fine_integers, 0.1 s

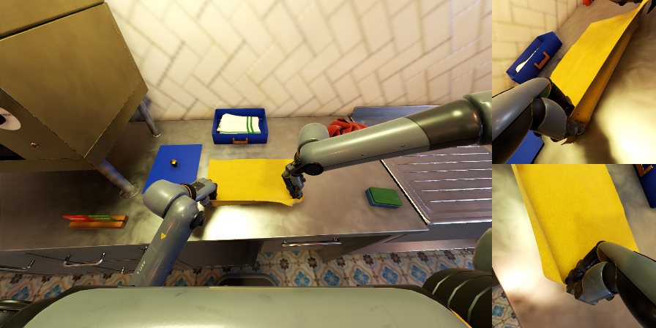R 394 -178 956, -53 -31 -79, 67 41 -62, 0, tips 17 44 122, 24 56 126, 6 44 121, -14 43 56. L 385 126 925, 0 0 -100, -90 44 0, 0, tips 18 -36 125, 24 -50 125, 6 -46 124, -14 -42 56. Base. Head 0 52. Camera 126 0 1466, 62 0 -78, 0 -100 0
39399,-17761,95624,-13294,-23427,8058,0,1699,4446,12226,2421,5568,12639,560,4385,12118,-1353,4251,5644,38511,12589,92517,16555,-26678,-31,0,1760,-3611,12502,2373,-5009,12471,560,-4570,12375,-1353,-4247,5625,0,0,0,-13,8991

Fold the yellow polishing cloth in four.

39664,-17485,96654,-13243,-23055,8530,0,2152,7072,10863,2220,3350,11721,560,3713,11626,-1339,4223,5665,38567,12578,92568,16533,-26690,-20,0,2158,-7268,10772,2232,-3263,11651,560,-3335,11523,-1342,-4251,5617,-4,1,-1,-11,8991
